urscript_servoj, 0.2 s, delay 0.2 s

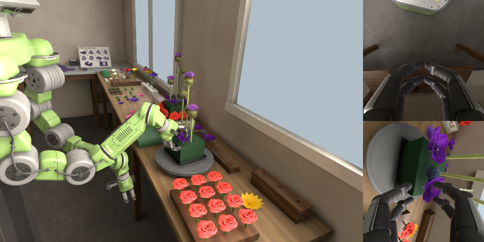R joints -16 -1 57 70 44 -100 16, 637 19 1025, 59 40 -70, 58 40 71, 43, tips 18 -30 146, 18 28 146, -18 28 147, -18 -30 147. L joints -30 -32 62 55 18 -93 -22, 403 57 692, 17 9 -98, -15 99 6, 0, tips 18 7 146, 18 -6 146, -18 -7 146, -18 6 146. Torso joints 693. Base. Camera 392 -894 1530, 24 88 -40, 97 -25 4
servoj([-0.2763, -0.0140, 1.0033, 1.2241, 0.7658, -1.7454, 0.2757]) # right
rq_move(169) # right
set_thumb([0.018, -0.030, 0.146]) # right
set_index([0.018, 0.028, 0.146]) # right
set_middle([-0.018, 0.028, 0.147]) # right
set_ring([-0.018, -0.030, 0.147]) # right
servoj([-0.5318, -0.5658, 1.0734, 0.9577, 0.3165, -1.6278, -0.3843]) # left
rq_move(255) # left
set_thumb([0.018, 0.007, 0.146]) # left
set_index([0.018, -0.006, 0.146]) # left
set_middle([-0.018, -0.007, 0.146]) # left
set_ring([-0.018, 0.006, 0.146]) # left
set_torso([0.693])
set_base([0.000, 0.000, 0.0000])

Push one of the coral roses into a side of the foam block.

servoj([-0.1362, -0.0445, 1.1216, 1.2557, 1.0100, -1.9849, 0.3368]) # right
rq_move(168) # right
set_index([0.018, 0.029, 0.147]) # right
set_middle([-0.018, 0.030, 0.147]) # right
servoj([-0.5329, -0.5657, 1.0732, 0.9576, 0.3160, -1.6279, -0.3831]) # left
set_thumb([0.018, 0.005, 0.145]) # left
set_index([0.018, -0.003, 0.145]) # left
set_middle([-0.018, -0.003, 0.144]) # left
set_ring([-0.018, 0.003, 0.144]) # left
set_base([0.000, 0.000, -0.0002])
